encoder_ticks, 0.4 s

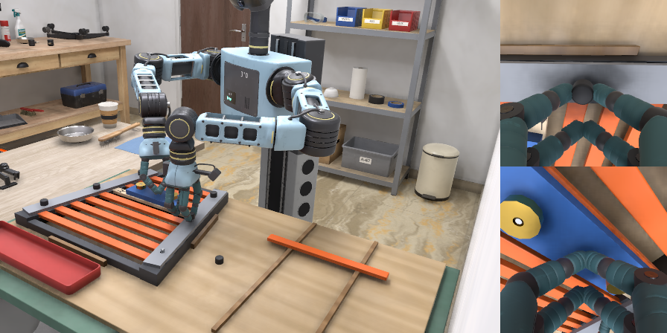R joints 93 -3 -99 72 -86 61 95, 477 168 75, 13 35 -93, -94 34 0, 0, tips 19 -2 129, 19 6 129, -19 4 130, -19 -4 130. L joints 77 64 -77 102 -95 93 75, 472 309 70, 0 0 -100, 79 61 0, 12, tips 19 13 131, 19 -15 131, -19 -5 128, -19 5 128. Torso joints 658. Base. Camera 903 1178 587, -54 -75 -38, -82 57 4
3108,2009,924,2864,1068,2741,3129,0,19,-2,129,19,6,129,-19,4,130,-19,-4,130,2922,2774,1175,3207,962,3101,2900,12,19,13,131,19,-15,131,-19,-5,128,-19,5,128,658,0,0,2048

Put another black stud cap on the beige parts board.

3096,2008,916,2859,1060,2727,3127,0,19,33,97,19,-41,76,-19,-41,74,-19,41,74,2929,2772,1180,3204,968,3112,2898,0,19,-1,125,19,6,121,-19,8,122,-19,-7,122,657,0,0,2048
